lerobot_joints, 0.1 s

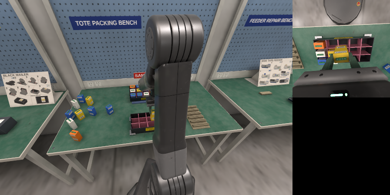R joints -36 25 103 1 51 3, 414 178 177, 0 1 -100, -54 84 1, 45. Torso joints 475. Base. Camera -90 33 727, 72 29 -63, 38 -93 0
{"j1.pos": -35.9, "j2.pos": 25.4, "j3.pos": 103.1, "j4.pos": 0.7, "j5.pos": 51.3, "j6.pos": 3.0, "grip.pos": 41, "t1.pos": 474.8, "forward.pos": 0.0, "left.pos": 0.0, "turn_left.pos": 0.0}

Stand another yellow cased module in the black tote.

{"j1.pos": -30.9, "j2.pos": 24.7, "j3.pos": 104.6, "j4.pos": 0.0, "j5.pos": 50.7, "j6.pos": 0.5, "grip.pos": 31, "t1.pos": 474.8, "forward.pos": 0.2, "left.pos": 0.0, "turn_left.pos": 0.0}
